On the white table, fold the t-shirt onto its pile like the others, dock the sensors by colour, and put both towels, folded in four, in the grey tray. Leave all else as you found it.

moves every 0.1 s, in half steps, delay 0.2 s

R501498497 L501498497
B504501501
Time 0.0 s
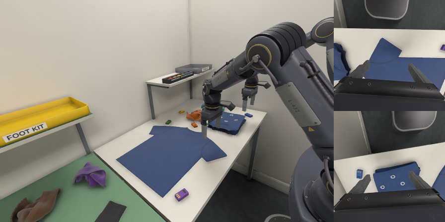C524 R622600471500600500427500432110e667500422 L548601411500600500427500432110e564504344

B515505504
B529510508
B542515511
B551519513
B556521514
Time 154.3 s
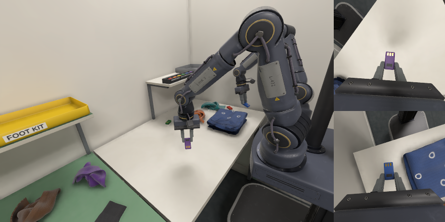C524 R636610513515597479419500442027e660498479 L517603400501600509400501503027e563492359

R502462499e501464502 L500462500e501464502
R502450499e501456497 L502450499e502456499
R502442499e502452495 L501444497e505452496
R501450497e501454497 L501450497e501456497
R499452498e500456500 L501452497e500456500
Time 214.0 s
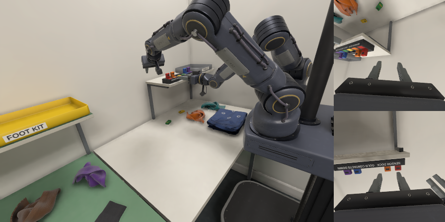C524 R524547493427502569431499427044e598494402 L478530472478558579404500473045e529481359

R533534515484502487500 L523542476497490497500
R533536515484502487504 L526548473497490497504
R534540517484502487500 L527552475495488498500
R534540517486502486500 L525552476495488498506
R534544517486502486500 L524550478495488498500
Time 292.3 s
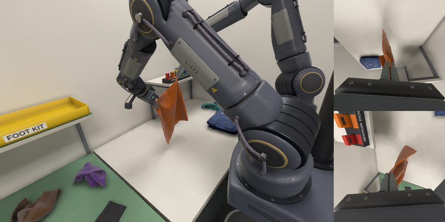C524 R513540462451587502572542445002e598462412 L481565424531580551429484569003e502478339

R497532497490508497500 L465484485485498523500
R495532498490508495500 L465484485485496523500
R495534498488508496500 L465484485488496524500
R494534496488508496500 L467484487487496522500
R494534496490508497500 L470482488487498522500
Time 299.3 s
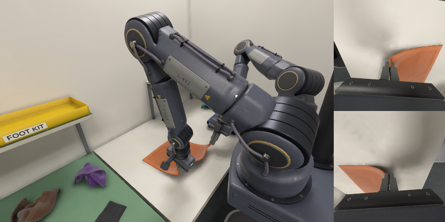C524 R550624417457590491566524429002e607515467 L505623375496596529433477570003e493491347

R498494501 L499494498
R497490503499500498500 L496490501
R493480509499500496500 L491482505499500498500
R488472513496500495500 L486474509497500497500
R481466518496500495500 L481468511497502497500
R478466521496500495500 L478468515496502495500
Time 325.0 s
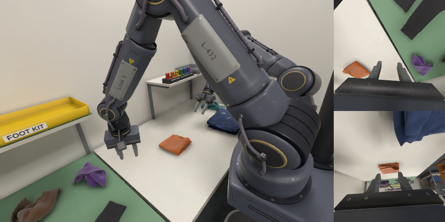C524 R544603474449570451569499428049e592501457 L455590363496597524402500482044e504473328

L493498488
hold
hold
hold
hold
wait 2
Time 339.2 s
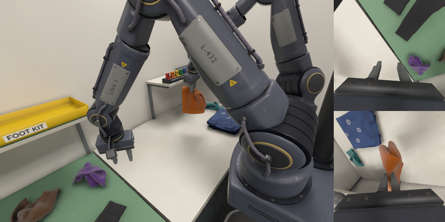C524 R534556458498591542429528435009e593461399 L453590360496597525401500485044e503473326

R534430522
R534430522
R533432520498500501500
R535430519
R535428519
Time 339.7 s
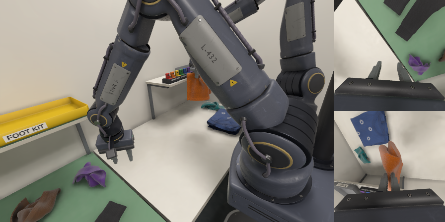C524 R543538464497591542429527435009e608458402 L453590360496597525401500485044e502473326

R532428518
R530428517
R530428517
R532428516498498501500
R529434515
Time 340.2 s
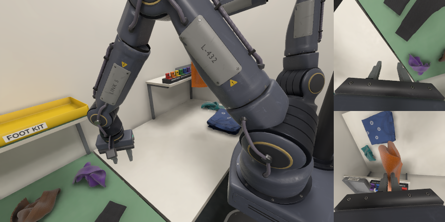C524 R550520469497591541429527435009e619457404 L453590360496597525401500485044e502473326

R524444512
R516460509
R510474505
R506488500
hold
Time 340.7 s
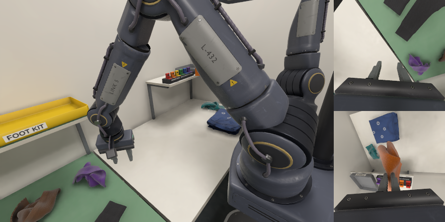C524 R555507472496591540429526434009e623457405 L453590360496597525401500485044e502473326

hold
R502500499
hold
hold
B501499500
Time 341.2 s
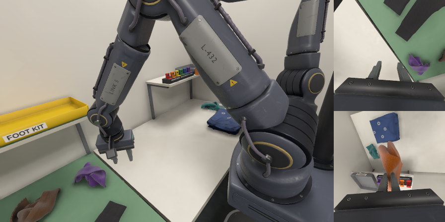C524 R556507472497591540429526434009e623457405 L453590360496597525401500485044e503473326

B503493500
B506483500
B510471501
B514462501
B518453500
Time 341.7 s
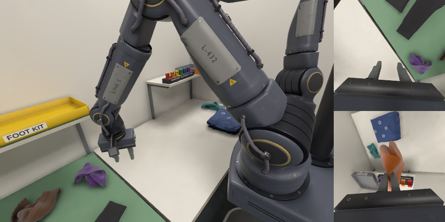C524 R558507480497591541430527434009e626457411 L456590367496597525401500485044e505473332

B521446500
B523441501
B524437501
B525435500
B525434500
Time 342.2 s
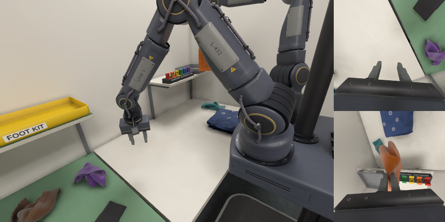C524 R568507506496591540430526434009e636457439 L466590393496597525401500485044e516473360

B525434501
B523438501
B521444501
B519451500
B516459500
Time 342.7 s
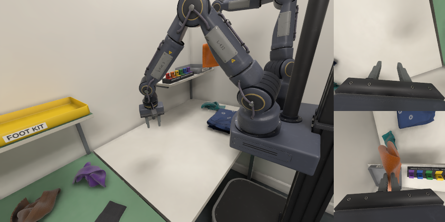C524 R581507539496591540430526434009e649457472 L479590426496597525401500484044e529473392

B512467500
B508477501
B505488500
hold
hold
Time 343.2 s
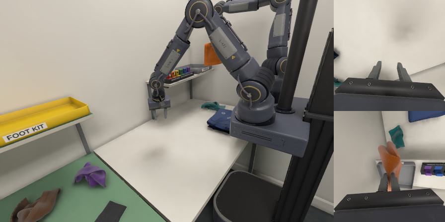C524 R587507554496591540430526434009e655457487 L485590440496597525401500484044e535473407

hold
hold
hold
hold
hold
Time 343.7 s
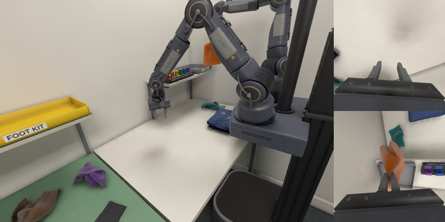C524 R587507553496591540430526434009e655457487 L485590440496597525401500484044e534473407

hold
hold
hold
hold
hold
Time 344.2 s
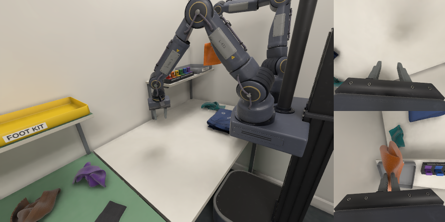C524 R587507553496591540430526434009e655457487 L485590440496597525401500484044e534473407

hold
hold
hold
hold
hold
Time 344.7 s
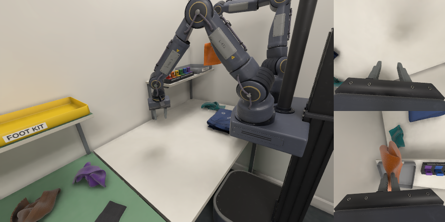C524 R587507553496591540430526434009e655457487 L485590440496597525401500484044e534473407

hold
hold
hold
hold
hold
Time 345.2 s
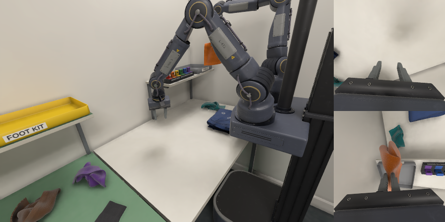C524 R587507553496591540430526434009e655457487 L485590440496597525401500484044e534473407

hold
hold
hold
hold
hold
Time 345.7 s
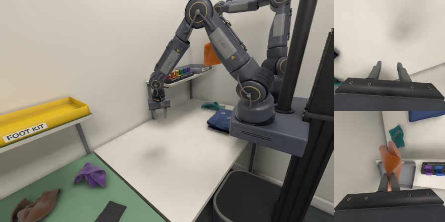C524 R587507553496591540430526434009e655457487 L485590440496597525401500484044e534473407

hold
hold
hold
hold
R502498499
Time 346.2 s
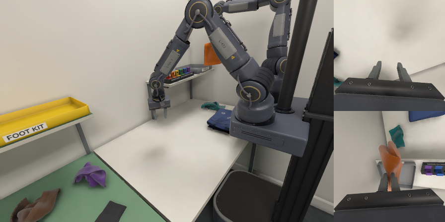C524 R587507553496591540430526434009e655457487 L485590440496597525401500484044e534473407

R500498504500500500500
R497498510501500497500
R491500521505502496500
R486500531509504495500
R481500541510504492500
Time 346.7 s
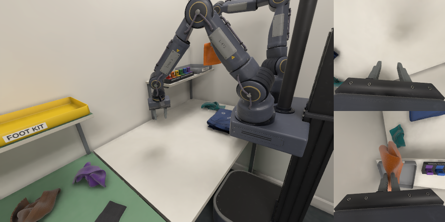C524 R585507556498591542430528435009e651457487 L485590440496597525401500484044e534473407

R477498547511504489500
R476500550511504489500
R477500547514504491500
R479500546514506491500
R477500547514506491500
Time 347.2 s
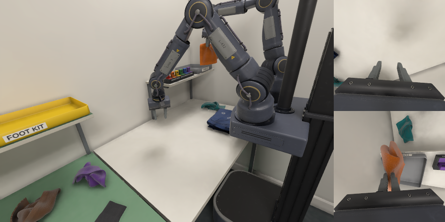C524 R579507567507587549430540440009e635459488 L485590440496597525401500484044e534473407

R473502548512506491500
R471502549512504491500
R468504552511504489500
R467506555511504489500
R467508555512504491500
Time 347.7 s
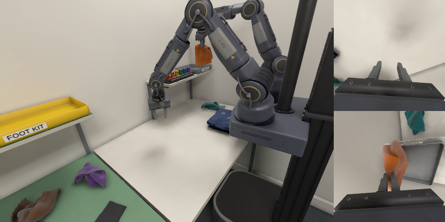C524 R571508581517580557431551448008e618466493 L485590440496597525401500484044e534473407

R468508552512504491500
R474510544510504492500
R480514537510504492500
R493518526510504492500
R503522518510504492500
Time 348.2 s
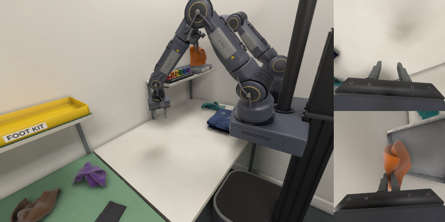C524 R563511593525574563434560455008e604479501 L485590440496597525401500484044e534473407

R508530510507502495500
R508538505505502496500
R508530504
R505520502504500499500
R504508500
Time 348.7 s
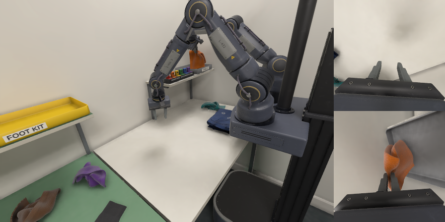C524 R564519596530569566436565460008e601481501 L485590440496597525401500484044e534473407

hold
hold
hold
hold
hold
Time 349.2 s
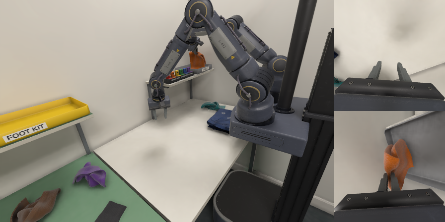C524 R564520597529569567436566460008e601480500 L485590440496597525401500484044e534473407

hold
hold
hold
hold
hold
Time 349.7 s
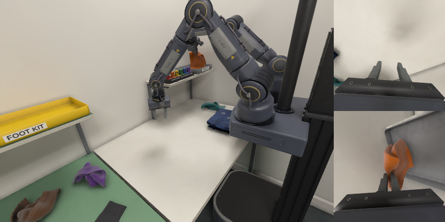C524 R564520597529569567436566460008e601481500 L485590440496597525401500484044e534473407

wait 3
R504498499502502499500
R504498500502506499500
R506496504500508500500
R512494508500514500500
R514494510500520500500
R518496513502524499500
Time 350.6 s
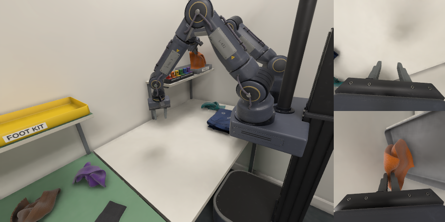C524 R564520597532569565434566463008e599483503 L485590440496597525401500484044e534473407

R518498515502526499500
R519504516502526499500
R520510514500524500500
R517514511500518500500
R513512506500512500500
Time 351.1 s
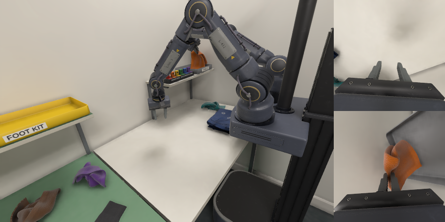C524 R568520601546568557428566478008e595496513 L485590440496597525401500484044e534473407

R506510500
R502508495
R497510491501496502500
R493514488501494502500
R487518483501492502500
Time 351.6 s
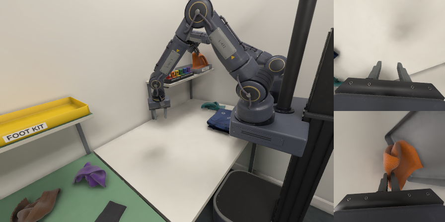C524 R569523602549568554427566482008e594499515 L485590440496597525401500484044e534473407

R484522480499492503500
R484520480500490504500
R484520480500490504500
R485520478497490503500
R483522478497490503500
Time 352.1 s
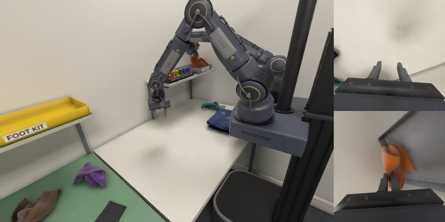C524 R565529598543570557427565476008e594492507 L485590440496597525401500484044e534473407

R483520478496488506500
R483520478496488506500
R485520478496488506500
R483522477497488503500
R483518478495488504500
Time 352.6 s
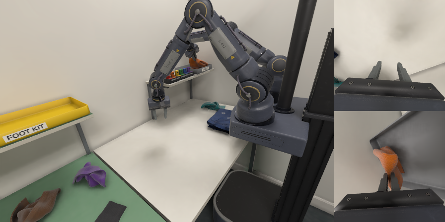C524 R560534593535573559428561467008e595487502 L485590440496597525401500484044e534473407

R483520478494488507500
R483520478494490507500
R485522476494490507500
R483522478494490507500
R483520478494490507500
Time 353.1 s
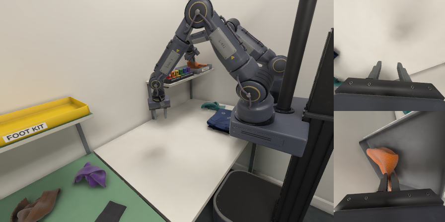C524 R555540587526576559429557458008e597483499 L485590440496597525401500484044e534473407

R483522478492490507500
R485522478492490507500
R486522480492492507500
R484522480492492507500
R484522480492494507500
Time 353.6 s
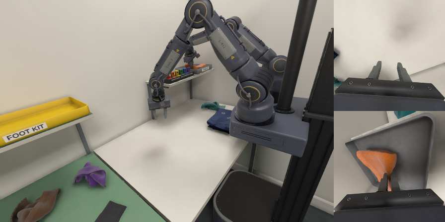C524 R551546582517581556430550449008e598481498 L485590440496597525401500484044e534473407

R487518483492494507500
R493512488
R497508493497498503500
R498506494497498503500
hold
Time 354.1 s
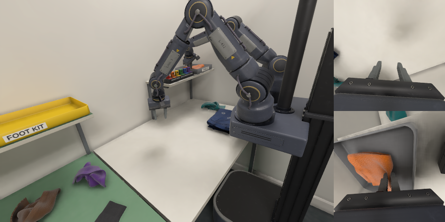C524 R547550578511584553430544444008e599481498 L485590440496597525401500484044e534473407

hold
R499500496494498507510
R499496496490498508518
R498496494487496511500
R497496493486494514527
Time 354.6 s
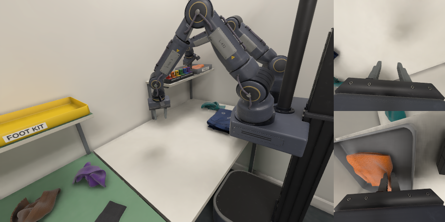C524 R547550578508586551430541442008e601480499 L485590440496597525401500484044e534473407

R497496493486494514500
R500492496489496511515
R501492497490496508500
R501492497492496507500
hold
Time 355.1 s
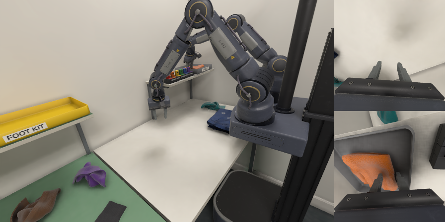C524 R545549576498591542429528435038e606478503 L485590440496597525401500484044e534473407

hold
R501494497499500503500
R499488498497500503497
R501476497495498504500
R500468496494496507500
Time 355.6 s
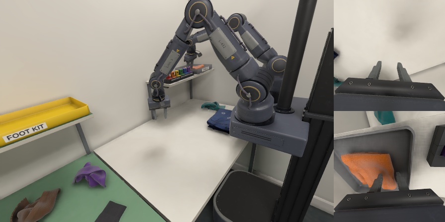C524 R545548576494592539430524433038e608477504 L485590440496597525401500484044e534473407

R500462496492496507500
R502460495489496506500
R506460498489496506500
R512460498489498506503
R519462499491498503500
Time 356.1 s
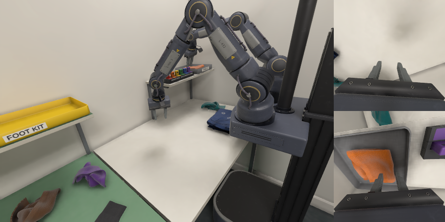C524 R545540575489594532431515430035e612475506 L485590440496597525401500484044e534473407

R523462498491498503505
R526466501493498503500
R526470501493498503500
R522478501494498502500
R515486501496498501500
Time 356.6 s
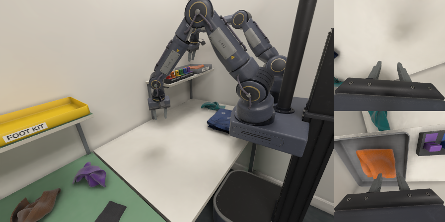C524 R550531575485596524432507427040e617474508 L485590440496597525401500484044e534473407

R508494499
hold
hold
hold
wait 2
R501498497
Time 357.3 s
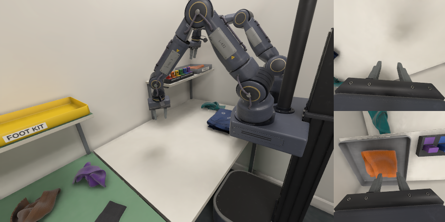C524 R552528576484596521432505427040e619473509 L485590440496597525401500484044e534473407

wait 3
R507500502501500502500
R515500505504498505500
R528498511506498511500
R538496516509496514500e543476488
R546496521513496517500
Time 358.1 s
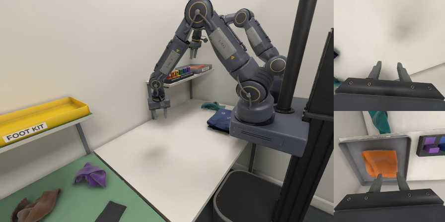C524 R553528576482596523433505426040e622471508 L485590440496597525401500484044e534473407

R548498520514494520500
R547500519515494522500
R547500517514494520500
R545500513514494520500
R544500509515494522500
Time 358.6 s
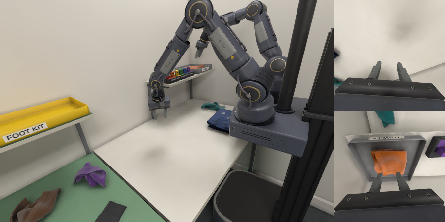C524 R564528581465588532436502423040e639465505 L485590440496597525401500484044e534473407

R543502505514494520500
R543504505514494520497
R540508504514494520500
R539510501515494522500
R533510498514494520500
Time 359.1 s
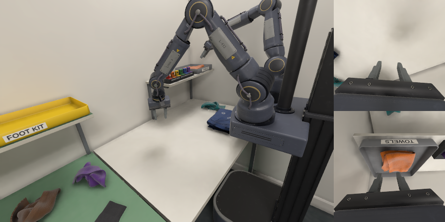C524 R575529584447575540440500420040e655462502 L485590440496597525401500484044e534473407

R531508497513494517500
R520506497508496510500
R514504497505498507500
R507502497
hold
